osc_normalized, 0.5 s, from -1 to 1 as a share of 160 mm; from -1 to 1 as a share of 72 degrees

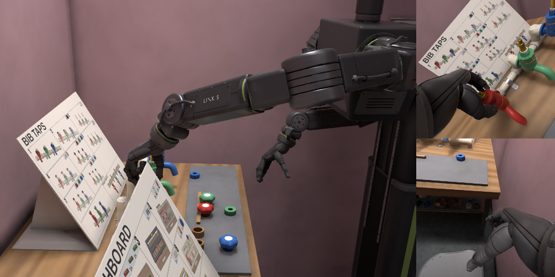R 207 -198 -25, -3 54 -84, 84 -44 -31, 81, tips 13 -10 103, 18 89 104, 3 90 105, -11 90 102, -24 88 86. L 610 170 142, -2 1 -100, -93 38 2, 34, tips 14 -16 104, 19 -63 105, 4 -62 105, -8 -35 49, -18 -34 44. Camera 573 1100 570, -10 -94 -33, -99 10 3

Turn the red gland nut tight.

[0.000, 0.000, 0.000, 0.000, 0.000, 0.000, -1.00, 0.000, 0.000, 0.000, 0.000, 0.000, 0.000, 0.000, 0.000, 0.000, 0.000, 0.000, 0.000, 0.000, 0.000, 0.000, 0.004, 0.002, 0.000, 0.002, -0.003, 0.727, 0.41, -0.006, -0.027, 0.000, 0.007, 0.030, 0.000, 0.006, 0.041, 0.001, 0.001, 0.010, 0.034, 0.002, 0.001, 0.030]
